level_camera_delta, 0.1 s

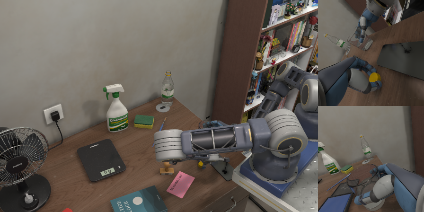R 254 1205 1266, -93 35 -14, -14 0 99, 70, tips 13 -1 105, 17 82 106, 3 81 105, -11 79 102. L 221 1249 1098, 0 100 0, 10 0 -99, 23, tips 13 -20 104, 20 -55 105, 5 -57 105, -9 -34 54. Camera 1263, 1 64 77, 100 -2 0

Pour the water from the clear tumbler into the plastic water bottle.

R500498500500500500485t502541495i499478501m500489500r501494500 L500498500500500500484t503470488i498514495m500516494r500500498
